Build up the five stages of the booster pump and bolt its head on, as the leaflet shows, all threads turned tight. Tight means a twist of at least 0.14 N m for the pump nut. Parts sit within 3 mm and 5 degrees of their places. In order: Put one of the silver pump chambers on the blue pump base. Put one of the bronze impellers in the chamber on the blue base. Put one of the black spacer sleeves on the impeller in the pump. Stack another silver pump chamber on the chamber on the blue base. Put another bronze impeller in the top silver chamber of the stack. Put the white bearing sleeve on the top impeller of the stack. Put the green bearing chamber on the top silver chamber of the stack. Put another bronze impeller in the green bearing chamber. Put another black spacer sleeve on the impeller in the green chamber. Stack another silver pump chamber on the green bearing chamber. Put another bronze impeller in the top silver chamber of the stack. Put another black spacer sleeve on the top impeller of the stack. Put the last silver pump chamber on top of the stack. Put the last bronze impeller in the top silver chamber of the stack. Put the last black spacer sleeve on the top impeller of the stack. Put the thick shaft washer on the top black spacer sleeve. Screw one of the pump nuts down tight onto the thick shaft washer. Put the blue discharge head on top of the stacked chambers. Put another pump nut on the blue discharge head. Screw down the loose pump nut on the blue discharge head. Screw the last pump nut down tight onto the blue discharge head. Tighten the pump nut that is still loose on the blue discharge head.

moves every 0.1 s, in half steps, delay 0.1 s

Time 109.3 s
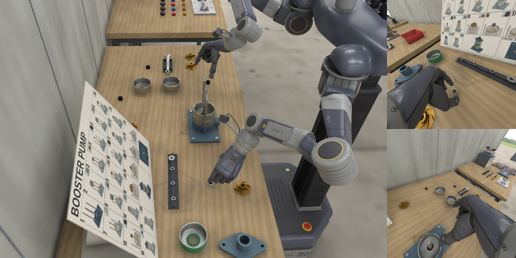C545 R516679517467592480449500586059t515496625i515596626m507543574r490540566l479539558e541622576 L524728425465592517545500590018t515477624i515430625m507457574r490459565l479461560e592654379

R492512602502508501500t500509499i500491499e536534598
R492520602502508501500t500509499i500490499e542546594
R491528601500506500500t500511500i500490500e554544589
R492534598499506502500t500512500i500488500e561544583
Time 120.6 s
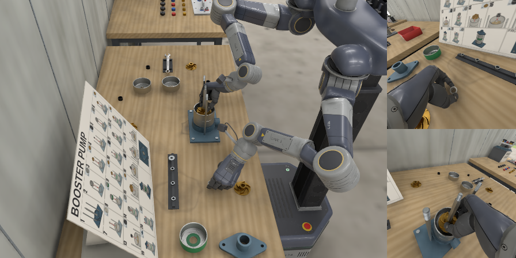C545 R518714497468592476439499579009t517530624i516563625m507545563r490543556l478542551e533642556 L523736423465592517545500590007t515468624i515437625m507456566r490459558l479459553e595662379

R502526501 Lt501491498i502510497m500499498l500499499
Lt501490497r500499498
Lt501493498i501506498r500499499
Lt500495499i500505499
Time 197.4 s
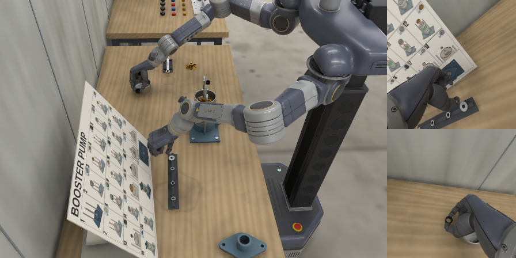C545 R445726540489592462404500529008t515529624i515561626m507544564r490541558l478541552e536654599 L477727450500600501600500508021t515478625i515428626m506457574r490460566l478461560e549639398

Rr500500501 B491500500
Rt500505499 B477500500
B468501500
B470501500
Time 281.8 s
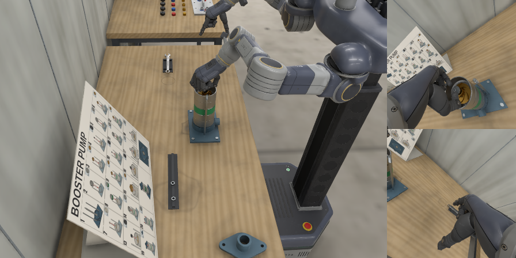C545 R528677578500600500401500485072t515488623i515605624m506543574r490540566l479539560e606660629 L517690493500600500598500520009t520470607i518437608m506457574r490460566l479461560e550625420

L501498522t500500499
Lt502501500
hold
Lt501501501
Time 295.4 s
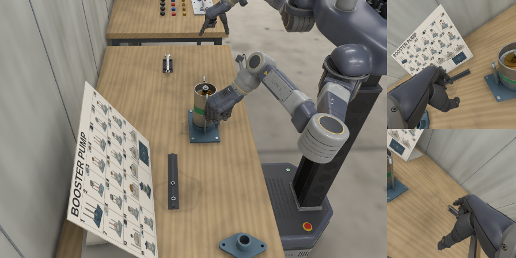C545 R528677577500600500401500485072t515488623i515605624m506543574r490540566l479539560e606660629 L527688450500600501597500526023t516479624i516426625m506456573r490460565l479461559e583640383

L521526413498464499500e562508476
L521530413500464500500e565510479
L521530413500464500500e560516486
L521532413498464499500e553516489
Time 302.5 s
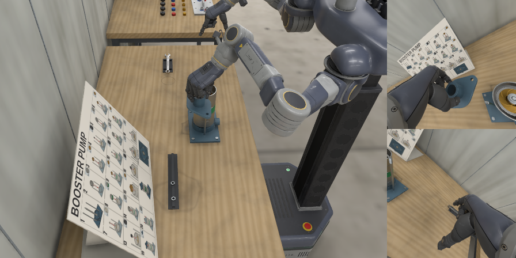C545 R528677577500600500401500485072t515488623i515605624m506543574r490540566l479539560e606660629 L510675468500600499595500530021t516478624i515429625m507455563r490457556l478458551e562633400

L519482597502530501500e462490553
L530490593502528501500e467492553
L533494586500526500500e469496552
L526502567500522500500e477502540
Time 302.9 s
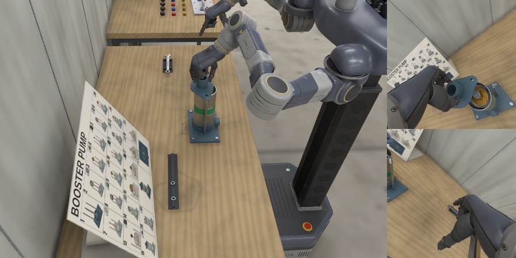C545 R528677578500600500401500485072t515488623i515605624m506543574r490540566l479539560e606660629 L514672489500600500600500509021t516478624i515429625m507455563r490457556l478458551e553631412

L517514539502518501500e488512516
L509516515502512501500e496514500
L504508502e498508499
hold
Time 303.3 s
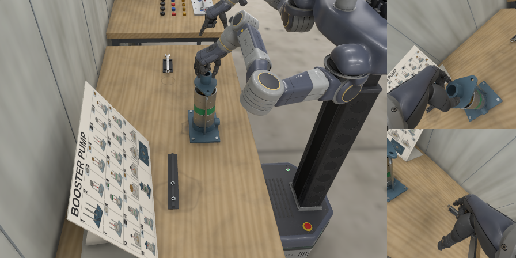C545 R528677578500600500401500485072t515488623i515605624m506543574r490540566l479539560e606660629 L517675497500600500600500497021t516478624i515429625m507455563r490457556l478458551e549633418

hold
hold
hold
L503494497
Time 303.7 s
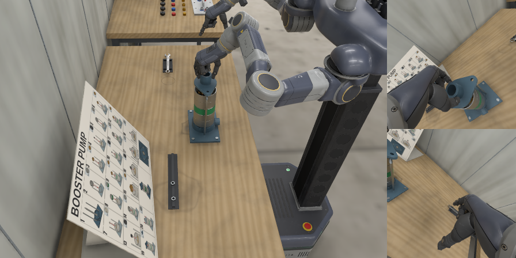C545 R528677578500600500401500485072t515488623i515605624m506543574r490540566l479539560e606660629 L517676497500600500600500497021t516478624i515429625m507455563r490457556l478458551e549633418

L504494495
Lt500466488i505534487
hold
L503494497
hold
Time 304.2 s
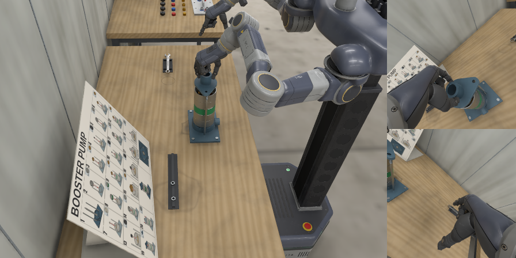C545 R528677578500600500401500485072t515488623i515605624m506543574r490540566l479539560e606660629 L517676497500600500600500497021t512478624i521429626m507455563r490457556l478458551e549633418

Lt509468489i498534486
Lt512468489
Lt513468489
hold
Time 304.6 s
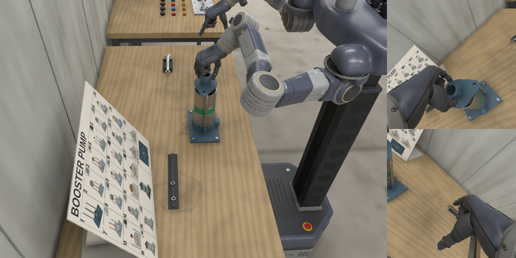C545 R528677578500600500401500485072t515488623i515605624m506543574r490540566l479539560e606660629 L517676497500600500600500497021t511478624i517429626m507455563r490457556l478458551e550633417

hold
L503496499500488500500
L503498499500476500500t500466488i506533488
L503502499500482500500
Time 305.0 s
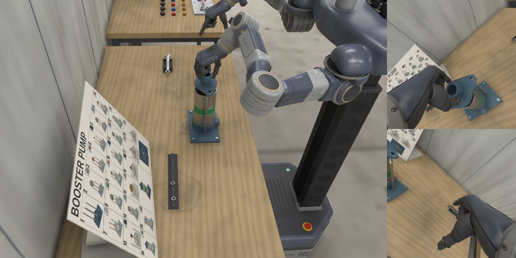C545 R528677578500600500401500485072t515488623i515605624m506543574r490540566l479539560e606660629 L517676497500600500600500501021t519479625i514429625m507455563r490457556l478458551e549633418

L503508499
hold
L505504498500500500500
hold
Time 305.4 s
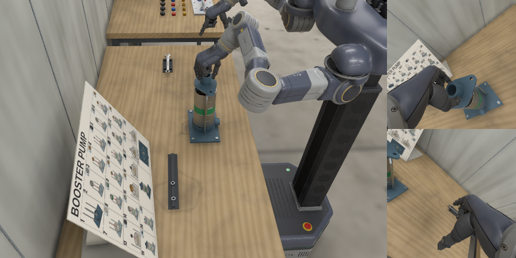C545 R528677578500600500401500485072t515488623i515605624m506543574r490540566l479539560e606660629 L517677497500600500600500509021t518478624i514429625m507455563r490457556l478458551e548633421

hold
L503500497500502500500t500466488i506534487
L503496497500504500500
L503494499500508500500e504496491
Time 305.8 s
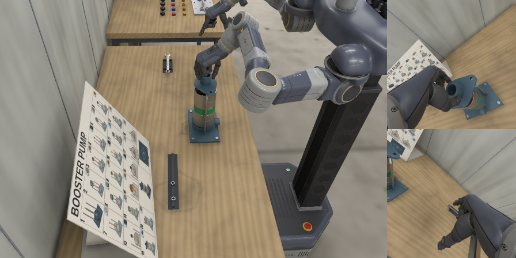C545 R528677578500600500401500485072t515488623i515605624m506543574r490540566l479539560e606660629 L517677497500600500600500508021t518478624i515429625m507455563r490457556l478458551e548633421

L503494499500510500500e504498491
L503492497500510500500e505498489
L503490497500510500500
L503490499502510501500
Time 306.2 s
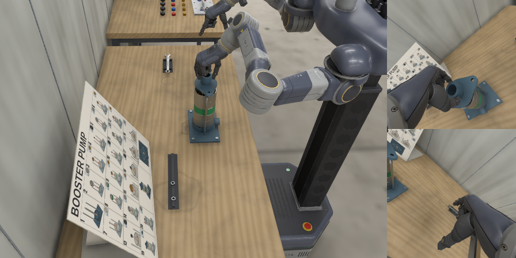C545 R528677578500600500401500485072t515488623i515605624m506543574r490540566l479539560e606660629 L517677497500600500600500501021t516478624i516429626m507455563r490457556l478458551e549633419

L503492499502508501500
hold
L503492499500502500500
hold
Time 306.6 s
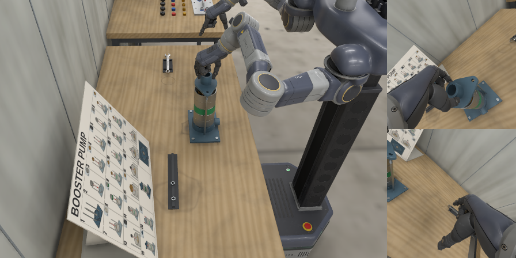C545 R528677578500600500401500485072t515488623i515605624m506543574r490540566l479539560e606660629 L517676497500600500600500497021t516478624i517429626m507455563r490457556l478458551e549633417

hold
hold
L502494496
hold
hold
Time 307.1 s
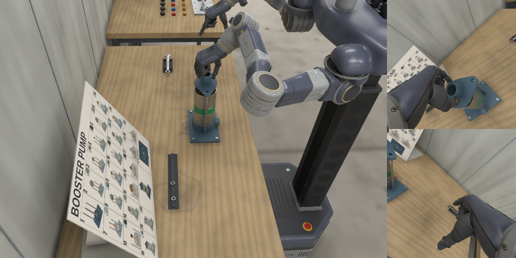C545 R528677578500600500401500485072t515488623i515605624m506543574r490540566l479539560e606660629 L517676497501600500600499496021t516478624i517429626m507455563r490457556l478458551e550633417

hold
L504498495
L505502494499502502500
L503504495
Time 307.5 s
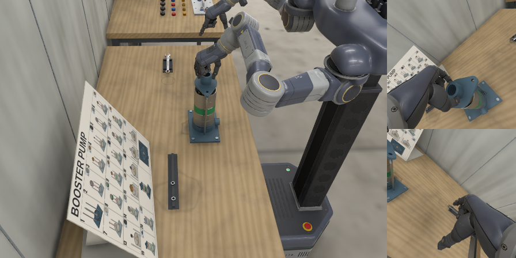C545 R528677578500600500401500485072t515488623i515605624m506543574r490540566l479539560e606660629 L517676497501600500600499496021t516478624i517429626m507455563r490457556l478458551e550633417

L502504496
hold
hold
hold
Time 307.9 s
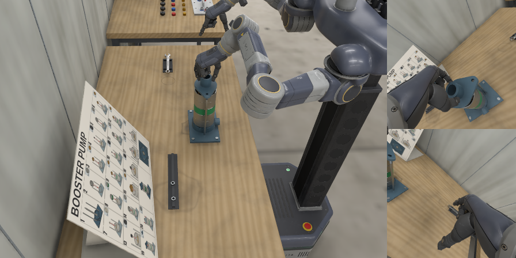C545 R528677578500600500401500485072t515488623i515605624m506543574r490540566l479539560e606660629 L517678496500600500600500496021t516478624i517429626m507455563r490457556l478458551e550634417

L504504500
L504510500
L503512497
L502510496
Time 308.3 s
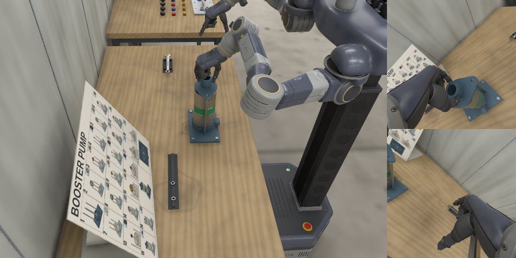C545 R528677578500600500401500485072t515488623i515605624m506543574r490540566l479539560e606660629 L518679496500600500600500496021t516478624i517429626m507455563r490457556l478458551e549635417

L503506497t504466488
hold
L503498499
hold
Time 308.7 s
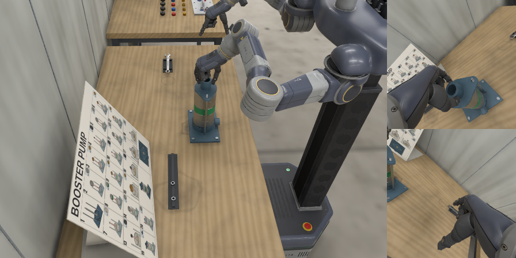C545 R528677578500600500401500485072t515488623i515605624m506543574r490540566l479539560e606660629 L518682496500600500600500496021t516478624i517429626m507455563r490457556l478458551e549636416

L503502499t503474492i502526491
Lt501491498i500509498
L503500497t500501500i500499500
L502498496t500502500i501498500
L502494496t500503500i501497500
L501480498t501504500i501497500e503484499
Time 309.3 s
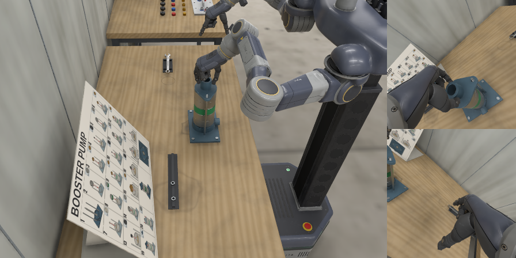C545 R528677578500600500401500485072t515488623i515605624m506543574r490540566l479539560e606660629 L518681496500600500600500495025t516481624i516426626m507455563r490457556l478458551e549637416

L503466499t500511500i500490500m500501505r500502504l500502504
L503464499t500508500i499493500m500501506l500501503
L503470499t499505500m500500506r500502507l501502506
L503482497m500500506r500500504
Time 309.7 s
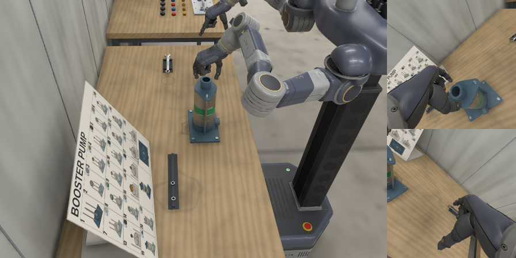C545 R528677578500600500401500485072t515488623i515605624m506543574r490540566l479539560e606660629 L518675496500600500600500496037t516489624i516418626m507456568r490459559l478459554e550633417

Lm500500505r500500503l500500503
Lt500499500m500501504r500500502l500500502
Lr500500502l500501502
Lr500500502l501501502
Lr500500502
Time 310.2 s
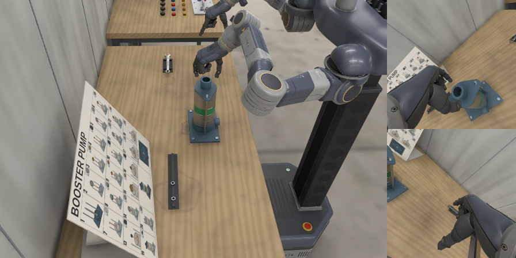C545 R528677578500600500401500485072t515488623i515605624m506543574r490540566l479539560e606660629 L518674496500600500600500496037t515489624i516418626m507457574r490459564l478461558e550632417

Li500499500
Lt500505501i499493501
Lt499514501i499485500
Lt500520499i500480498m500500501r500501500
Lt500518498i500484497
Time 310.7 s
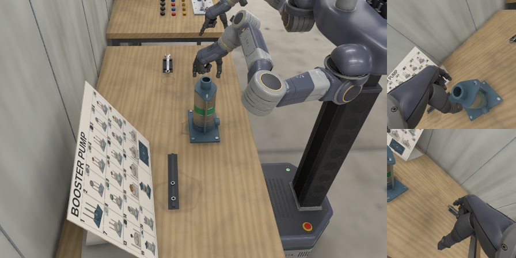C545 R528677578500600500401500485072t515488623i515605624m506543574r490540566l479539560e606660629 L518674496500600500600500496051t515498626i515407626m507457574r490459566l479461559e550632417

hold
Li500497499
hold
hold
hold
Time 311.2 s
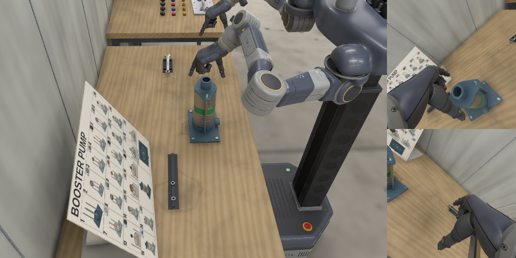C545 R528677578500600500401500485072t515488623i515605624m506543574r490540566l479539560e606660629 L518674496500600500600500496071t515512623i515395624m507457575r490460566l479461559e550632417

hold
L494510475t500495501i500504501
L484524449500498500500t500485501i500516501
L478534428502496501500t500484499i500517497e532528440
L474540418502496501500t500487495i500514493e542528433
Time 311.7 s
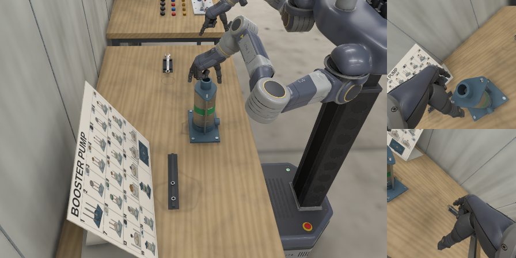C545 R528677578500600500401500485072t515488623i515605624m506543574r490540566l479539560e606660629 L515678489500600500600500496057t515503624i515405625m507457575r490460566l479461559e552635412

L474542413500496500500t500489489i501513483e546532433
L475544416500496500500t501489484i501511486e546534444
L476546418500496500500t501489487i501510491e548530449
L474548418500494500500t501487492i501510498
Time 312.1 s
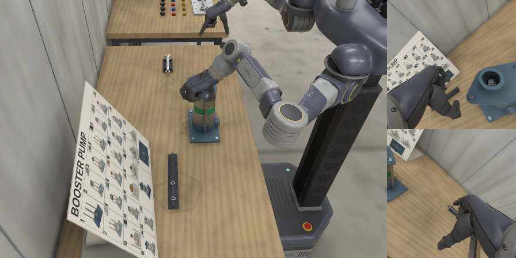C545 R528677577500600500401500485072t515488623i515605624m506543574r490540566l479539560e606660629 L509687471500600500600500500032t516487611i516423609m507457575r490460566l479461559e562642398

L474550418499494502500t501490497i502512500
L477552421499496502500t501489500i501505500
L478556424500496500500t501493500i501505500e541534473
L477558426500496500500t499501499i500504498m500500499e540532476
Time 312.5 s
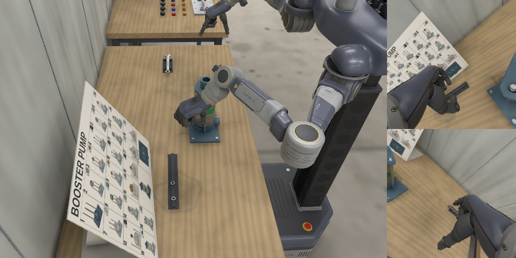C545 R528677577500600500401500485072t515488623i515605624m506543574r490540566l479539560e606660629 L504697455500600500600500503015t517475606i518434608m507457575r490460566l479461559e573650389

L476560427499496502500t499506500i500503500e535528481
L478564428499494502500t500501500
L479566431
L480566434500496500500t501496500m500500501
